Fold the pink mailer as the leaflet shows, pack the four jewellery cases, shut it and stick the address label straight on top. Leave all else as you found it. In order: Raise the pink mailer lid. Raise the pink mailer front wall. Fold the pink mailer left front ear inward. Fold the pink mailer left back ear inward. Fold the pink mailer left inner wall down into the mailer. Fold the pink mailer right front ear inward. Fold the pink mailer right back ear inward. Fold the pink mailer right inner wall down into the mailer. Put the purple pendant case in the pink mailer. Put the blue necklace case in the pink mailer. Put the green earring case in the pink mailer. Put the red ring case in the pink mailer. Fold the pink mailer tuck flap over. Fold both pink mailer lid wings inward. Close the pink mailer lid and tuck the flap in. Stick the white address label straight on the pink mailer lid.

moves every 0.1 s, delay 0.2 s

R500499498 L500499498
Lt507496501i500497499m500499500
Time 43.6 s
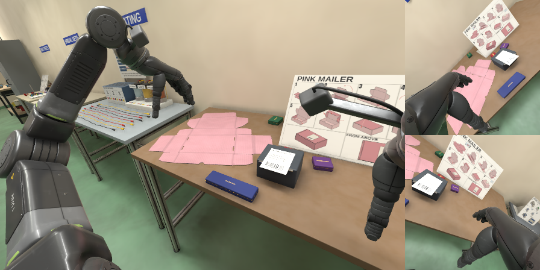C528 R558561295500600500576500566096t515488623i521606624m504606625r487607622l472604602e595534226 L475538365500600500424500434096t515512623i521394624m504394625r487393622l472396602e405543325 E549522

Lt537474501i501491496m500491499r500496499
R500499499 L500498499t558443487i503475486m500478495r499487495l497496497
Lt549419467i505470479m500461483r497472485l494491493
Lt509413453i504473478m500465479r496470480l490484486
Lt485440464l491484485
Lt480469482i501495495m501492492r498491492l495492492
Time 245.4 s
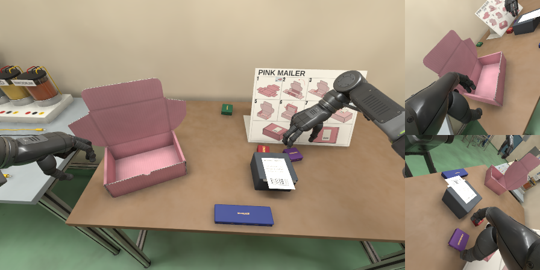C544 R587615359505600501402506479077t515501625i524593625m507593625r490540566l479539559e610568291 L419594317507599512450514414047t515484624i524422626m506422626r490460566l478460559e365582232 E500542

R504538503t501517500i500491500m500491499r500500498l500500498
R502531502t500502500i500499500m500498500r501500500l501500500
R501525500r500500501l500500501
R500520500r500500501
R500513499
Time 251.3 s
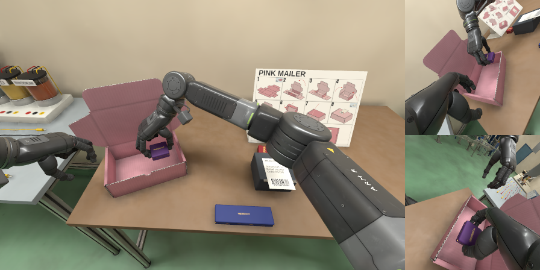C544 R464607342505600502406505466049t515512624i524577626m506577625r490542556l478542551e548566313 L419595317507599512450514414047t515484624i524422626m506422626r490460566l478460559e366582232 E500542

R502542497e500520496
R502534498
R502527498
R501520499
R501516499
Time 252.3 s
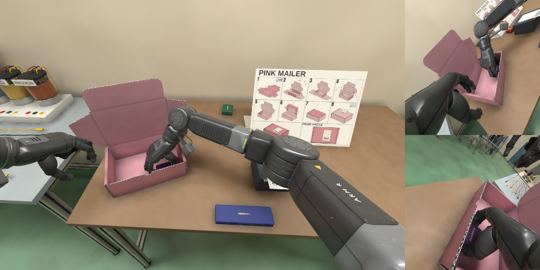C544 R464633341505600502406505466050t515512624i524577626m506577626r490542556l478542551e548580310 L419595317507599512450514414047t515484624i524422626m506422626r490460566l478460559e366582232 E500542

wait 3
Rt501512499i499494499m500494499
Rt500499500i500499500m500499500
Ri500501500m500501500
Rt500499500i500502500m500502500
Rt500499500i500503500m500503500
Rt500498500i500503500m500503500
Rt500496500i500507500m500506500r500500503l500498503
Rt500498500i500505500r500499504l500499503
Rt500501500r500498507l501498506
Rl500499504
R502491499r500499504l500500503
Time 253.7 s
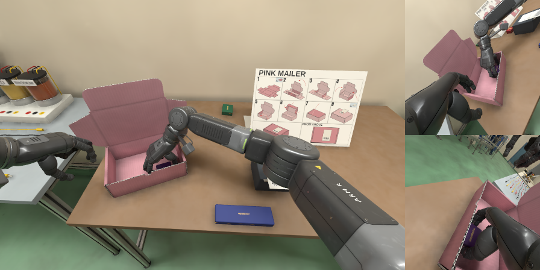C544 R464633341505600502406505466063t515507624i524585626m506584626r490542559l478541553e548580310 L419595317507599512450514414047t515484624i524422626m506422626r490460566l478460559e366582232 E500542

R501477499r500500502l500500502
R501461500r500500502
R501450501e499472508
R506447502500501499500l501500501
R516450501501505499500
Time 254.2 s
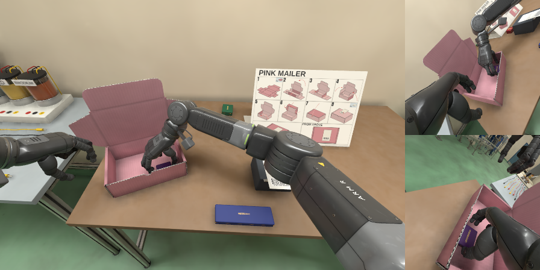C544 R464627341505600502406505466061t515508624i524585626m506585626r490540565l478540558e549577311 L419595317507599512450514414047t515484624i524422626m506422626r490460566l478460559e366582232 E500542

R531462499502510499500
R546476498502516499500l500499501
R555485497502519498500e559491495
R557488497502519498500e559490490
R556489496503519498500e557489486
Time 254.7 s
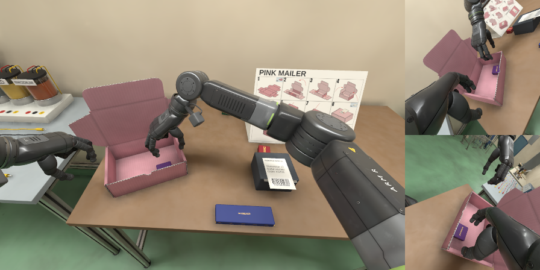C544 R475604342507600504403507478061t515508624i524585626m506585626r490540566l479540559e563566313 L420594317507599512450514414047t515484624i524422626m506422626r490460566l478460559e366582232 E500542

R556489496503520498500
R556489496503520498500
R556489497502519498500
R545491497502515498500
R525495499501508499500
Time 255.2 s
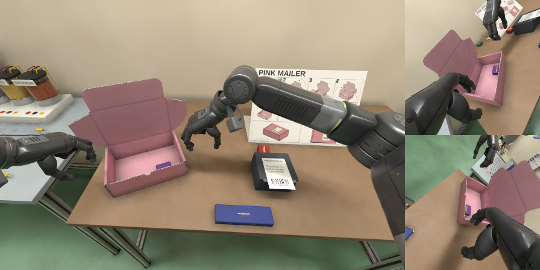C544 R500600340511599506401510509061t515508624i524585626m506585626r490540566l479539560e591561306 L419594317507599512450514414047t515484624i524422626m506422626r490460566l478460559e366582232 E500542

hold
hold
hold
hold
R501499499
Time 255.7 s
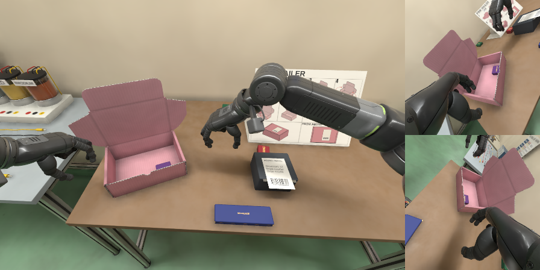C544 R514597340513599506404512526061t515508624i524585626m506585626r490540566l479539560e600560301 L419594317507599512450514414047t515484624i524422626m506422626r490460566l478460559e366583232 E500542

B500499502
B499497510
B498495522
B496492534
B495489544
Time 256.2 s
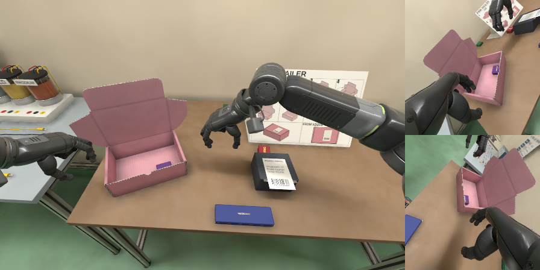C544 R514597340514599506404512525061t515508624i524585626m506585626r490540566l479539560e600560300 L419595317507599512450514414047t515484624i524422626m506422626r490460566l478460559e366582232 E500542

B495486553
B494484561
B493482568
B493480573
B493479577
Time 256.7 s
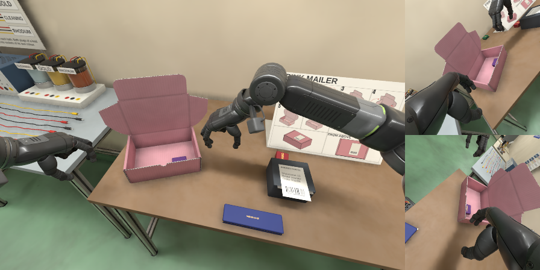C544 R514597340514599506404512525061t515508624i524585626m506585626r490540566l479539560e600560300 L419594317507599512450514414047t515484624i524422626m506422626r490460566l478460559e366582232 E500542

B493480579
B493479581
B493479579
B493480575
B494483568
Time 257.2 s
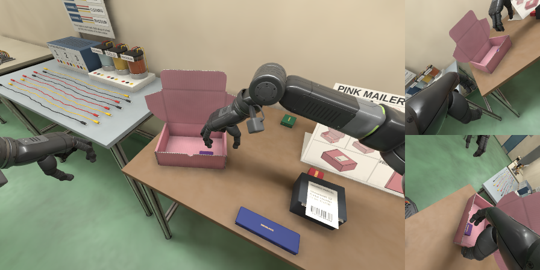C544 R514597340514599506404512525061t515508624i524585626m506585626r490540566l479539560e600560301 L419594318507599512450514414047t515484624i524422626m506422626r490460566l478460559e366583232 E500542

B494484562
B495486554
B496488545
B497491535
B497494524
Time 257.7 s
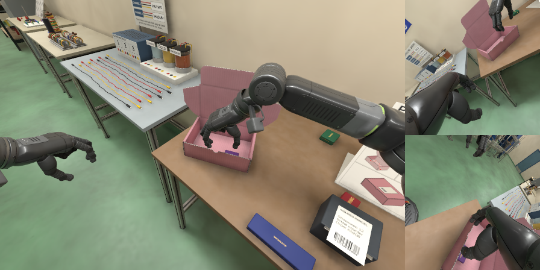C544 R514597340514599506404512525061t515508624i524585626m506585626r490540566l479539560e599560302 L419594318507599512450514414047t515484624i524422626m506422626r490460566l478460559e366583229 E500542

B498497512
hold
hold
hold
hold
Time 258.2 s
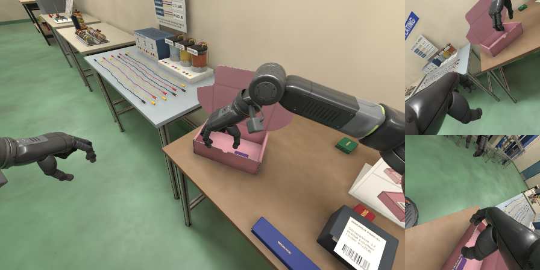C544 R514597340514599506404512525061t515508624i524585626m506585626r490540566l479539560e600560301 L419594318507599512450514414047t515484624i524422626m506422626r490460566l478460559e365583232 E500542

hold
hold
Le503508503
Le505515505
Lt500501500e507518507
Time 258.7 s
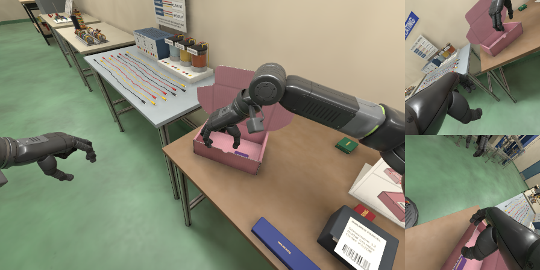C544 R514597340514599506404512525061t515508624i524585626m506585626r490540566l479539560e600560301 L419594317507599512450514414047t515484624i524422626m506422626r490460566l478460559e366583232 E500542

R511501501501505500500 L515502498499501499500t500506500i500494500m500494500e504509510
R528503502502513499500 L536505496497503498500t500512500i500489500m500489500e498495515
R541505502502518499500 L553509494496504497500t500512500i500488500m500488500e494481521
R546505503502520499500 L558509493495504496500e496483528
R545505503502521499500 L558510493495504495500t500504500e506504536
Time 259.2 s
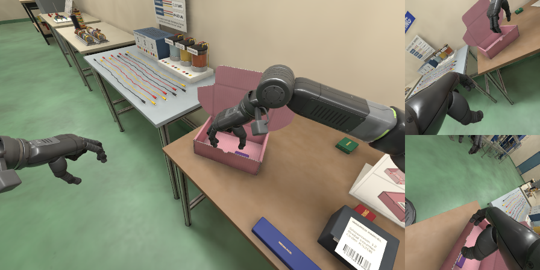C544 R521598340515599506407512536061t515508624i524585626m506585626r490540566l479539560e604560298 L428596316509599509448513415063t515492625i524414626m506414626r490460566l478460559e368587236 E500542

R544506503502521498500 L557510494495505495500e518526544
R542506503502520498500 L556510494496505495500e528536547
R543506504502520498500 L557510494496505495500
R544505504503521498500 L557510492495504495500
R544504504503521498500 L557509491495504496500
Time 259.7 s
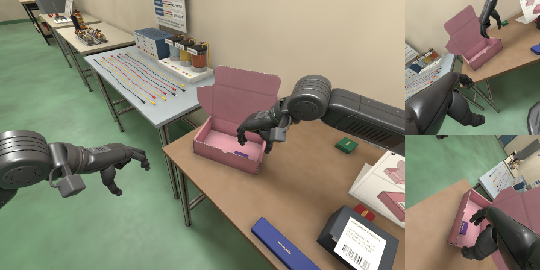C544 R542601342519598503426512566061t515508624i524585626m506585626r490540566l479539560e616560286 L455602313517599500443510418074t515498625i524409626m506409626r490460566l478460559e372590255 E500542

R544505503503521498500 L556509487495505496500
R544506503502520498500 L555508484496505496500
R543506503502520498500 L553506482496504495500
R543505503502520498500 L553505481496504495500
R543504504503521498500e510497481 L553506480495504495500
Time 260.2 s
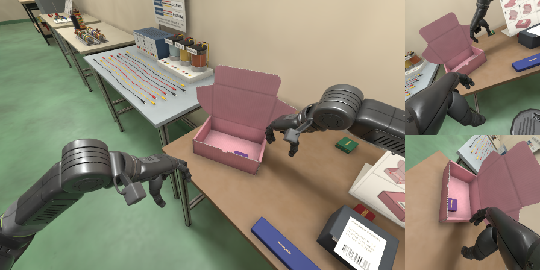C544 R564604344522598500454511588061t515508624i524585626m506585626r490540566l479539560e624560274 L483606307523597490437507422074t515498625i524409626m506409626r490460566l478460559e391605274 E500542

R543505506503521498500 L553506479495505496500
R541504508503520498500 L553506479495505496500
R541505511502520498500 L553506479495505495500
R540504514502520498500 L552506479496504495500
R539504515502521498500 L551506479496504495500e543510504
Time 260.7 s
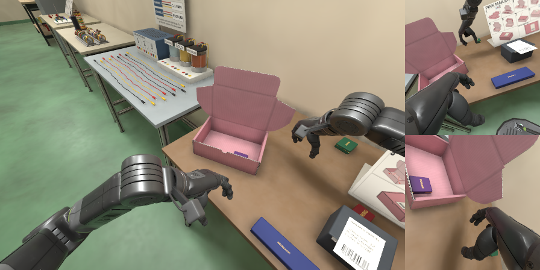C544 R585607347524597496487507599061t515508624i524585626m506585626r490540566l479539560e629561266 L510610297529594480432505427074t515498625i524409626m506409626r490460566l478460559e414614283 E500542

R538504516503521498500 L551506479496504495500e542507504
R539503517503520497500 L551506480495504495500e542507501
R539503517503520497500 L551506480495504495500e543507496
R539503517503520498500 L550506480495504496500
R539504516503521498500e494500512 L538504485497503496500
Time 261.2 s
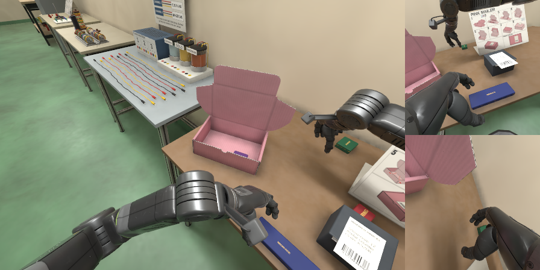C544 R605609354525597491523503597061t515508624i524585626m506585626r490540566l479539560e628561266 L536613286534589470427505432074t515498625i524409626m506409626r490460566l478460559e436619285 E500542

R540503517503521498500e493500513 L520501492
R539503517503521498500e492501514 L505499498
R539503517502520498500 L499499499
R539504516502520497500
R540503517503520497500
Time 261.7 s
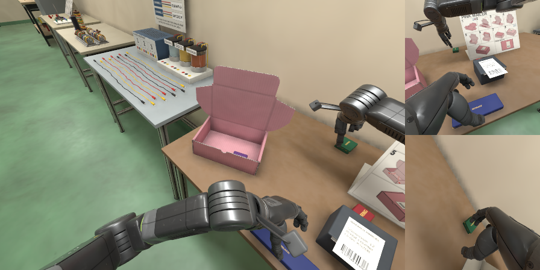C544 R623612362523596487553499585061t515508624i524585626m506585626r490540566l479539560e625562272 L549615281536587466425505434074t515498625i524409626m506409626r490460566l478460559e448620283 E500542

R539504517503520498500
R538503516503520498500
R528502512502515498500
R515500506502508498500
R504498501501502499500
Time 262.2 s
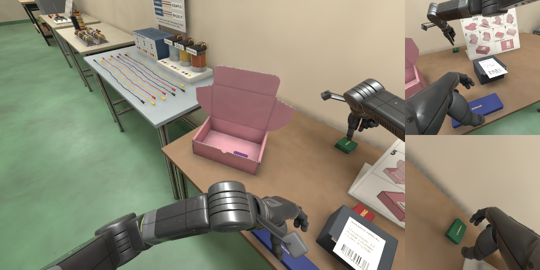C544 R645614371520596482580494559061t515508624i524585626m506585626r490540566l479539560e617564284 L549615281536587466425506434074t515498625i524409626m506409626r490460566l478460559e448621282 E500542

R500498499
hold
hold
hold
R499498499
hold
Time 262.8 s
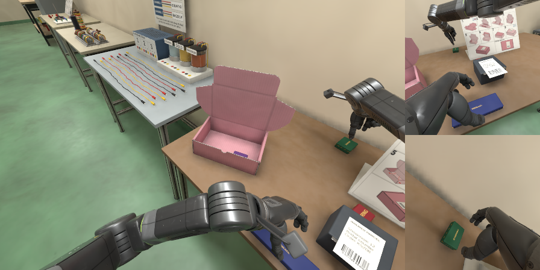C544 R647615372520596482583493556061t515508624i524585626m506585626r490540566l479539560e614565287 L549615281536587466425506434074t515498625i524409626m506409626r490460566l478460559e448621283 E500542

R498497498 L498499499
R497497498
L498499499
hold
hold
L501516499t500496500i500504500m500504500
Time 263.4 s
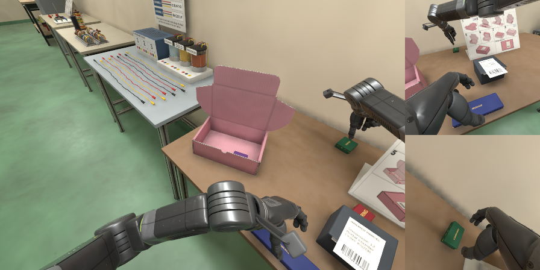C544 R647614372520596482583493556061t515508624i524585626m506585626r490540566l479539560e614565287 L549615281537587466425506434074t515498625i524409626m506409626r490460566l478460559e448621282 E500542

L503532499
L503537499t501500500i500499500m500500499
L501530499t500492500i500503500m500504499r500500499
L500525499500500500500t500499500i500501500m500501500r500500501
L499521499t500494500i500503500m500504500r499500500
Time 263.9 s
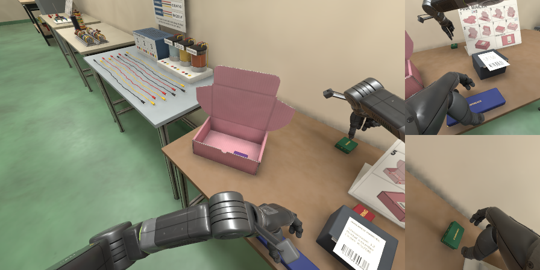C544 R647614372520596482583493556061t515508624i524585626m506585626r490540566l479539560e614565287 L550624281536587466425505434068t515495625i524412626m506412625r490460566l478460559e445624279 E500542

L499513499t500502500i500499500m500499501r500500501
L499505499m500499500
Li500499500
hold
L499499500
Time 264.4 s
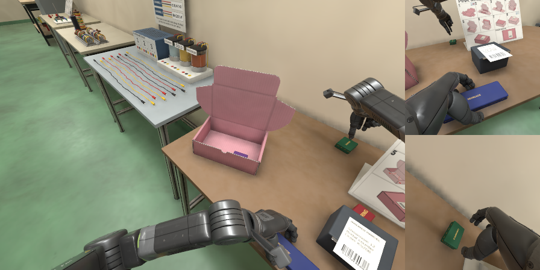C544 R647614372520596482583493556061t515508624i524585626m506585626r490540566l479539560e614565287 L550633281536587466425505434065t515493625i524413626m506413625r490460566l478460559e442626275 E500542

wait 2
L499499499
Lt500498500i500502500m500503500
Lt500496500i500504500m500505500
Lm500505500
Lt500497500i500504500m500505500
Lt500497500i500504500m500505500
Lt500497500i500505500m500505500
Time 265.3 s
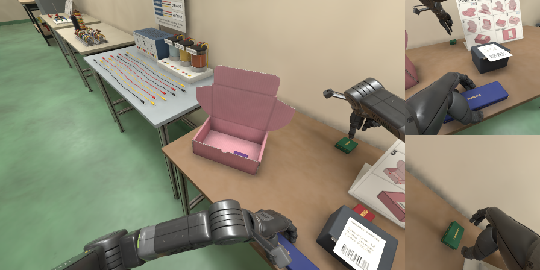C544 R647614372520596482583493556061t515508624i524585626m506585626r490540566l479539560e614565287 L550633281536587466425505434058t515490625i524416626m506418625r490460566l478460559e442626275 E500542

Lt500496500i500505500m501500500
Lt500496500i500505500m500499500
Lt500501500i500506500
Lt500493499i500504499m500504499r500500499
Lt501484498i499507499m500509499r500500497l501500498
Lt502476496i499509498m500511498
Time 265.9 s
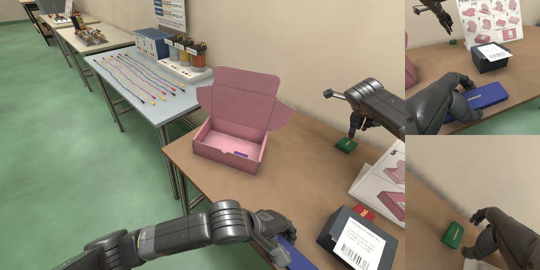C544 R647614372520596482583493556061t515508624i524585626m506585626r490540566l479539560e614565287 L550633281536587466425505434051t515487625i524422626m506420625r490460566l478460559e442626275 E500542

L499498499t502478496i499510498r500500497l501500497
L499492499t502477496i499513498m499511497r500500497
L499482500l500500498
L498468502r500500497l500500498
L495458507500499500500
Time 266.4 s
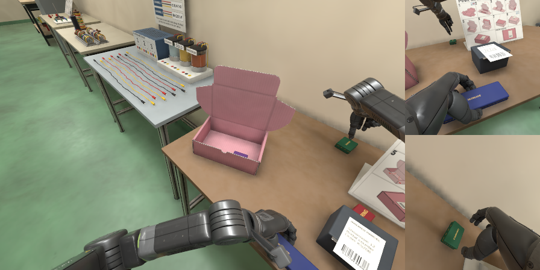C544 R647614372520596482583493556061t515508624i524585626m506585626r490540566l479539560e614565287 L550633281536587466425505434046t515485624i524423625m506423625r490460562l479460556e442626275 E500542

L487458519500497500500r500500497l500499498
L479464533500495500500
L472472543500493500500r499499498l500499498
L470475547500493500500
L471478547500493500500e480482520
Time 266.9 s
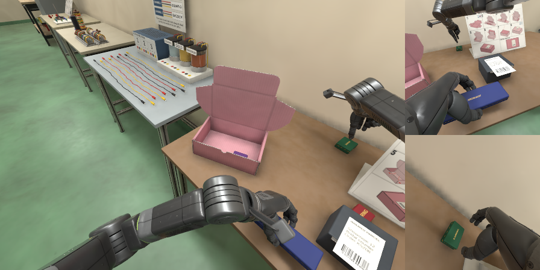C544 R647614372520596482583493556061t515508624i524585626m506585626r490540566l479539560e614565287 L546616288537587467428505431046t515485625i524424625m506424625r491460559l479460553e444620283 E500542

L473479549500493500500r500499499l500499499e474474525
L476484551500492500500e476474522
L480488554500492500500
L485494556500492500500r500499499
L490499557501493500500
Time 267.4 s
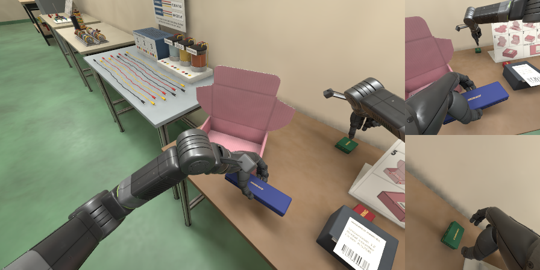C544 R647614371520596482583493556061t515508624i524585626m506585626r490540566l479539560e614565286 L533605313541587472437505423046t515485625i524424625m506424625r490459557l478458551e433610293 E500542

L492501558501492500500
L492502558501492500500
L492501558501492500500
L493502558501492500500
L493502557501492500500
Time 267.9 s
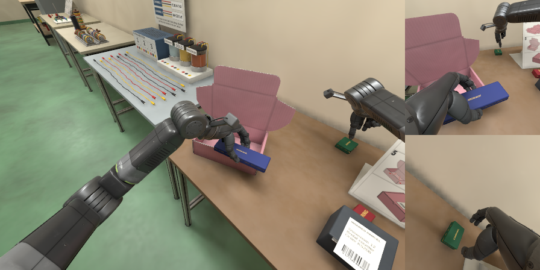C544 R647614371520596482583493556061t515508624i524585626m506585626r490540566l479539560e614565286 L529605338544587477446505416046t515485625i524424625m506424625r490458556l478458551e433603298 E500542

L493502552501493500500
L495500534
L498499515501498499500
hold
L499499499500499500500
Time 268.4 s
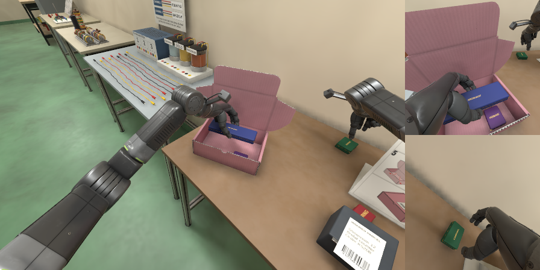C544 R647614371520596482583493556061t515508624i524585626m506585626r490540566l479539560e615565286 L525606368547587482457505410046t515485625i524424625m506424625r490458556l478458551e439596304 E500542

hold
hold
hold
L501516503
L503534507
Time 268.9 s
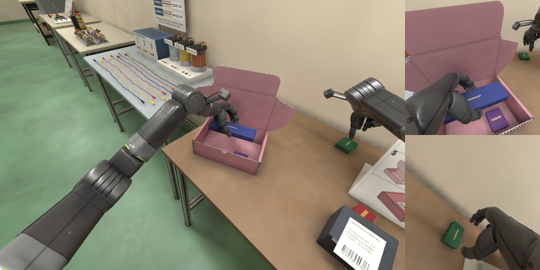C544 R647614371520596482583493556061t515508624i524585626m506585626r490540566l479539560e615565286 L525606369547587483458505410046t515485625i524424625m506424625r490458556l478458551e439596304 E500542

L504546508
L504543508
L503534505
L501525503
L500519500
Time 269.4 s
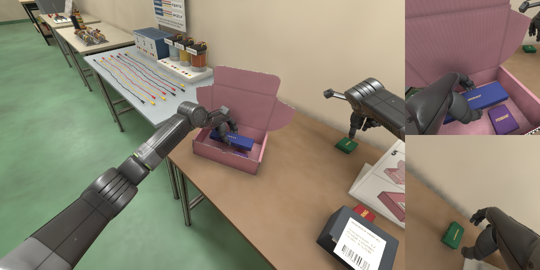C544 R647614371520596482583493556061t515508624i524585626m506585626r490540566l479539560e615565286 L527624372547587482457505410046t515485625i524424625m506424625r490458556l478458551e442600301 E500542

L499516500
L499510500
hold
hold
hold
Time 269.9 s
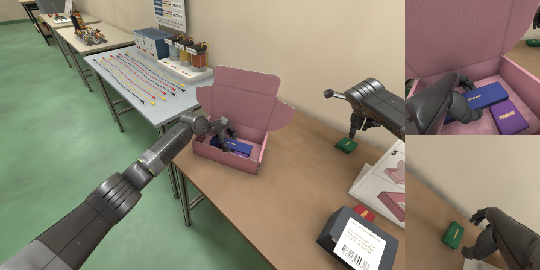C544 R647614371520596482583493556061t515508624i524585626m506585626r490540566l479539560e615565286 L528633373547587483458505410046t515485625i524424625m506424625r490458556l478458551e445603299 E500542

Lt500488498i499506499m500505499
Lt500501500i500501500m500501500
Li500499500m500499500
Lt500501500i500498500m500498500
Lt500501500i500498500m500498500
Lt500502500i500497500m500497500
Lt500504500i500495500m500495500r500500503l501502502
Lt500503500r500501504l500501503
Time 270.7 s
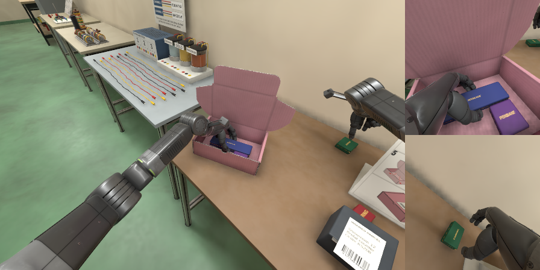C544 R647614371520596482583493556061t515508624i524585626m506585626r490540566l479539560e615565286 L528632373547587483458505410052t515488625i524421625m506422625r490458556l478458551e445603299 E500542

Lt500501500i500497500m500497500r500503505l500502506
Lr500501505
L499490498t500499500r500500504l500500503
L498476497r500499503l501500502e494492506
R499498499 L497460494r500500502
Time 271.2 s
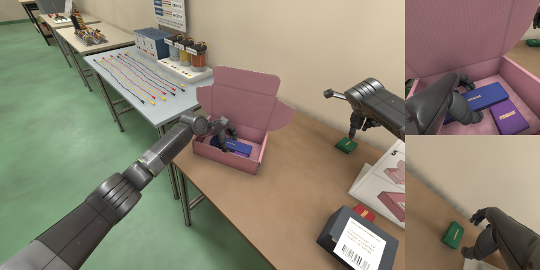C544 R647614371520596482583493556061t515508624i524585626m506585626r490540566l479539560e615565286 L528632373547587483458505410059t515491625i524416626m506417625r490460563l478461557e444603299 E500542

L495450491r500500502
L489447487501500501500l500501501
L479452484502500502500r500500501
L467464480503501504500l500500501
L456478478504501505500
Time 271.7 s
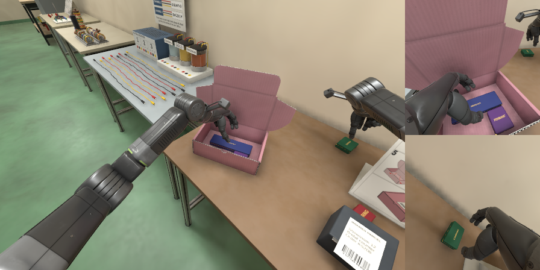C544 R647614371520596482583493556061t515508624i524585626m506585626r490540566l479539560e614565286 L526614370547587484458505409059t515490625i524416626m506417625r490459566l479461559e440598302 E500542

L449488477504501506500
L445492477504501507500
L445492477505501508500
L446492477505502508500
L446493476505502507500
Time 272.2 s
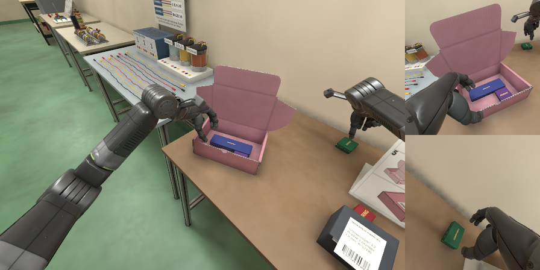C544 R647614371520596482583493556061t515508624i524585626m506585626r490540566l479539560e615565286 L505603360539592490457508410059t515490625i524416626m506417625r490460566l479461560e421598299 E500542

L445493477505501507500e454492478
L445493477505501507500
L445492477504501508500
L446493477504502508500
L445493477505501508500
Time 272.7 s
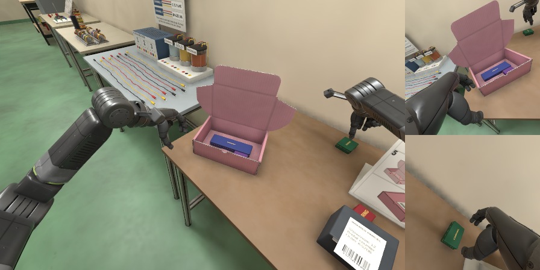C544 R647614371520596482583493556061t515508624i524585626m506585626r490540566l479539560e615565286 L478600350527596499455511412059t515490625i524416626m506417625r490460566l479461560e398596289 E500542

L445492477505501507500
L446492477505501507500
L446492477505501507500
L448493478505501507500
L459494482503501506500
